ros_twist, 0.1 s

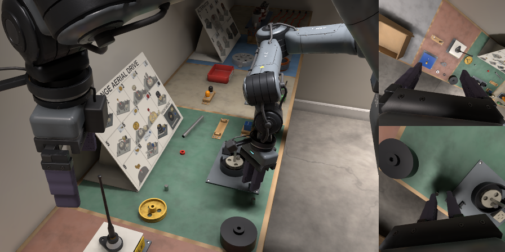R 336 -44 71, 10 11 -99, 73 -68 0, 26. L 525 392 436, 11 -5 -99, 33 -94 8, 94. Base. Camera 259 680 750, 28 -78 -57, -95 -33 -1

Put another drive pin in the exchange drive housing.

right_twist: {linear: {x: -0.026, y: 0.053, z: -0.024}, angular: {x: -0.24, y: 0.26, z: -0.10}}
right_gripper: {position: 0.026}
left_twist: {linear: {x: 0.000, y: 0.000, z: 0.000}, angular: {x: 0.00, y: 0.00, z: 0.00}}
left_gripper: {position: 0.094}
cmd_vel: {linear: {x: 0.000, y: 0.000}, angular: {z: 0.00}}
